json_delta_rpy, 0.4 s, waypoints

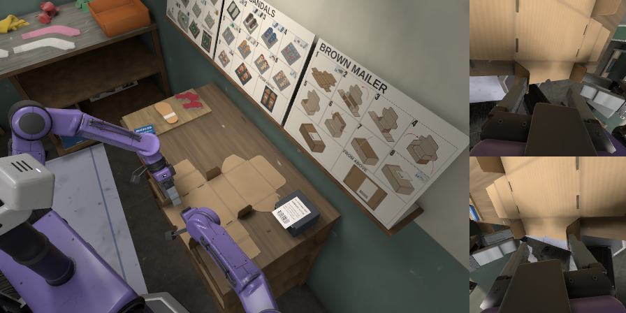R 389 -50 913, 15 51 -85, -22 -82 -53, 81. L 424 74 911, -14 -51 -85, -23 -82 53, 82. Base. Camera 110 -479 1884, 48 40 -78, 63 -78 -1

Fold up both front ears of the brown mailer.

{"right": {"position": {"x": 5.8, "y": 14.2, "z": -39.1}, "rotation": {"roll": 1.6, "pitch": 0.0, "yaw": -0.2}, "grip": 0.53}, "left": {"position": {"x": -2.5, "y": -13.6, "z": -38.1}, "rotation": {"roll": -1.7, "pitch": 0.6, "yaw": -0.1}, "grip": 0.53}}
